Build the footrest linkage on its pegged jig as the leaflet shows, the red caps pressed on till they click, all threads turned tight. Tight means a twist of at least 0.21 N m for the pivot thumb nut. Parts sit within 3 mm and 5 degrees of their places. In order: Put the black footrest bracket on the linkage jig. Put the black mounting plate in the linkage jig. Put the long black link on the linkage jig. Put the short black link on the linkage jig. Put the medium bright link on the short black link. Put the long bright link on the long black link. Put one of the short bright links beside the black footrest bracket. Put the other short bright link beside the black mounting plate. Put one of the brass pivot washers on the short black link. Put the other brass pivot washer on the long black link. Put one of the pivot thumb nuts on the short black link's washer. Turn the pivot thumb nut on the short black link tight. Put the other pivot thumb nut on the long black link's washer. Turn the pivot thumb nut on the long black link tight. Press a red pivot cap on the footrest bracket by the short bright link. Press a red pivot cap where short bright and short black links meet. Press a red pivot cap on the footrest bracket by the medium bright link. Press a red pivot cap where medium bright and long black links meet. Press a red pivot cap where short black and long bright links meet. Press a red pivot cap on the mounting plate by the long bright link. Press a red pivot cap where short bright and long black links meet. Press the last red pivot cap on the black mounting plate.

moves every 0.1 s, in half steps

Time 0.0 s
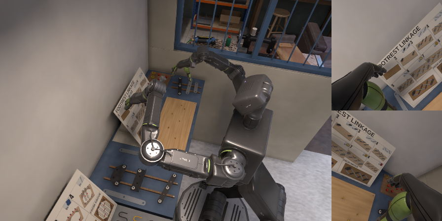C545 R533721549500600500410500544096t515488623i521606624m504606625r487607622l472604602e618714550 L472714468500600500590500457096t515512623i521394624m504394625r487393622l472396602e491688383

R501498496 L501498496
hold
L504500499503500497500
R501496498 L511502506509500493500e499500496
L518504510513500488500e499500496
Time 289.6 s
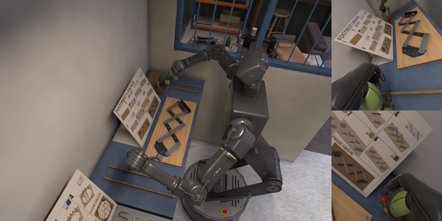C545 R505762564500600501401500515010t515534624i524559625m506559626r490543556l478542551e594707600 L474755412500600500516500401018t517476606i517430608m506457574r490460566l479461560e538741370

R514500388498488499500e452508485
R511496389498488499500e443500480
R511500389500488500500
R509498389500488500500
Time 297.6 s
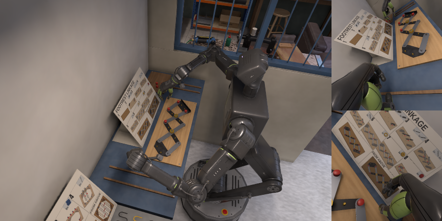C545 R508762548500600501400500492025t515527625i524566626m507567625r490540566l478539559e591709599 L475755412500600500516500401018t517476606i517430608m506457574r490460566l479461560e538741370

R480498605499500502500e540490512
R478498605e531492509
R478498605
R476498606
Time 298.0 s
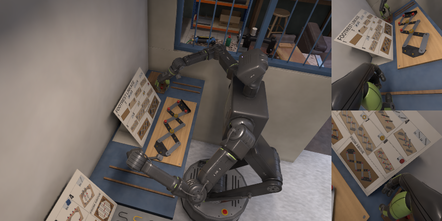C545 R504763571500600500400500492025t515527625i524566626m507567625r490540566l479539559e598707601 L475755412500600500516500401018t517476606i517430608m506457574r490460566l479461560e538741370

R476498606
R476498604500500500500
R475498601
R476502600
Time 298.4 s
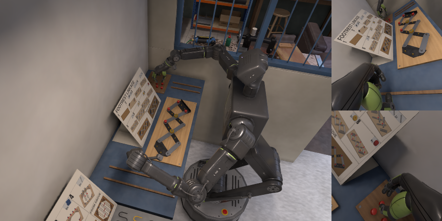C545 R498763593500600499400500492025t515527625i524566626m507567625r490540566l479539559e597708601 L474755412500600500516500401018t517476606i517430608m506457574r490460566l479461560e538741370

R480516586
R485530567
R491538537
R497536514e487508495
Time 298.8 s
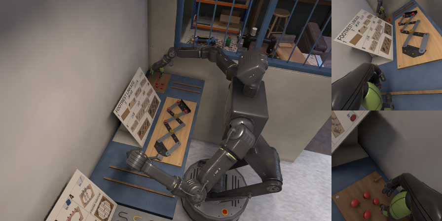C545 R495769608500600499400500492025t515527625i524566626m507567625r490540566l479539559e592711599 L474755412500600500516500401018t517476606i517430608m506457574r490460566l479461560e538741370

R502522501
hold
R503498499
hold
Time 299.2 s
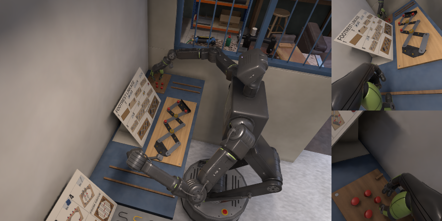C545 R495772608500600500400500492025t515527625i524566626m507567625r490540566l479539559e591711599 L475755412500600500516500401018t517476606i517430608m506457574r490460566l479461560e538741370

hold
hold
R501496496
R499496496
hold
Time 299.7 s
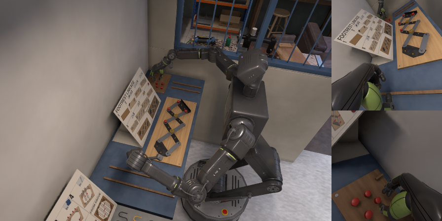C545 R495772608500600500400500492025t515527625i524566626m507567625r490540566l479539559e591711599 L475755412500600500516500401018t517476606i517430608m506457574r490460566l479461560e538741370

hold
R503498499
hold
R503508497
R503526492
R501536492
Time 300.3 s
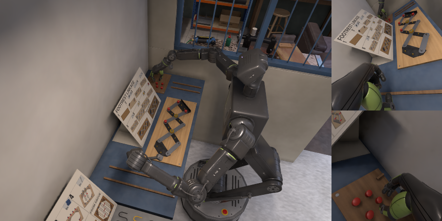C545 R495774607500600500400500492025t515527625i524566626m507567625r490540566l479539559e591712599 L475755412500600500516500401018t517476606i517430608m506457574r490460566l479461560e538741370

R499532496
R501518498
R503506499
hold
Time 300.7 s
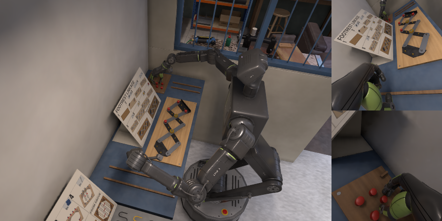C545 R494779607500600500400500492025t515527625i524566626m507567625r490540566l479539559e590714598 L474755412500600500516500401018t517476606i517430608m506457574r490460566l479461560e538741370

hold
Rt500506500i500493500m500496501
hold
Ri500492499m500495500
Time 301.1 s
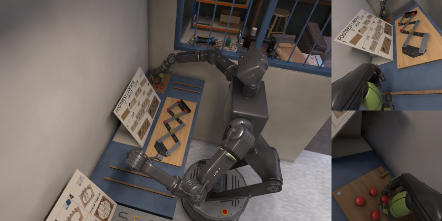C545 R494779607500600500400500492015t515532625i524560626m507563626r490540566l479539559e590714598 L474755412500600500516500401018t517476606i517430608m506457574r490460566l479461560e538741370

Rt500505500i500492500m500494500
Rt500500499i500498500m500494500
Rm500497500
Rt501507498i499496498m499498498
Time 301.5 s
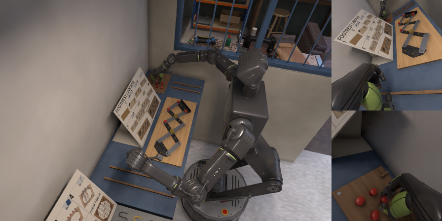C545 R494779607500600500400500492013t515531624i524558626m507559626r490540566l479539559e590714598 L474755412500600500516500401018t517476606i517430608m506457574r490460566l479461560e538741370

Rt501513497i499493498m499497498r500500497l500500498
Ri499494498
Rm500496498r500500497l501500497
R503490499r500500497
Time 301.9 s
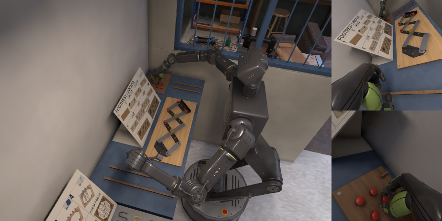C545 R494779607500600500400500492010t514534624i524556626m506560625r490540563l479539557e590714598 L474755412500600500516500401018t517476606i517430608m506457574r490460566l479461560e538741370

R503480499i498494498l501501498
R502460494499498502500r500500497l500500498
R505438485499494502500m500495498l500500498
R514432465500488500500t502511497i499494498r499500497l500500498
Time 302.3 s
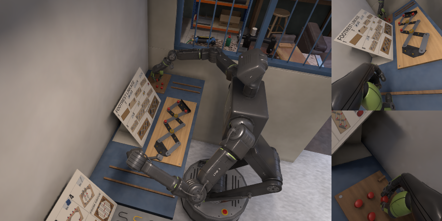C545 R495770605499600500401499489010t514533624i524556626m506560625r491540559l479540554e592712599 L474755412500600500516500401018t517476606i517430608m506457574r490460566l479461560e538741370

R523438434500480500500l500501498
R531456411500474500500t502512497i499493498r500501498l500501498
R533474399501472498500t502513496m500494497e521488505
R534490397499472497500i498493497r500501499l500501499e511488504
